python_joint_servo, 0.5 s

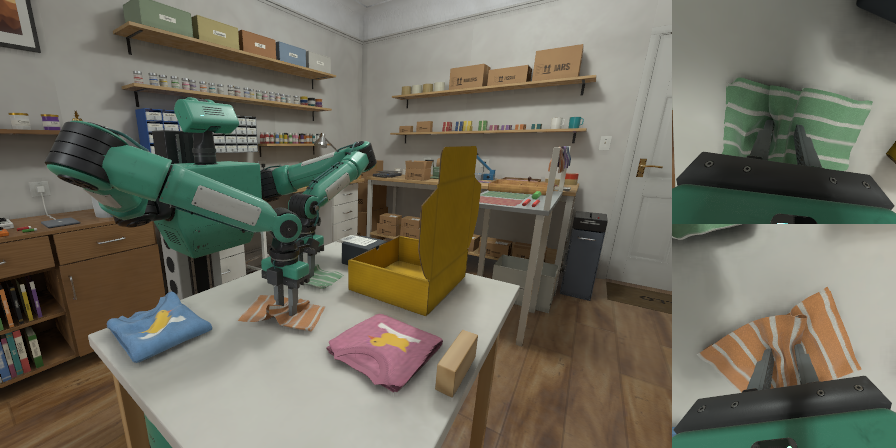R joints 116 26 -125 103 -71 64 -31, 568 -120 14, 0 -1 -100, 100 10 0, 30. L joints 111 27 -114 120 99 -69 5, 450 70 14, 0 0 -100, 99 12 0, 30. Torso joints 473. Base. Camera 1094 -590 401, -60 76 -25, 78 62 0
right.servo_j([2.017, 0.462, -2.186, 1.791, -1.236, 1.122, -0.542])
right.gripper.move(0.030)
left.servo_j([1.929, 0.472, -1.988, 2.100, 1.734, -1.203, 0.083])
left.gripper.move(0.030)
torso.move(0.473)
base.move(0.000, 0.000, 0.000)

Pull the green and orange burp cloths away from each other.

right.servo_j([2.012, 0.462, -2.188, 1.791, -1.241, 1.119, -0.542])
right.gripper.move(0.054)
left.servo_j([1.925, 0.473, -1.990, 2.100, 1.733, -1.201, 0.082])
left.gripper.move(0.053)
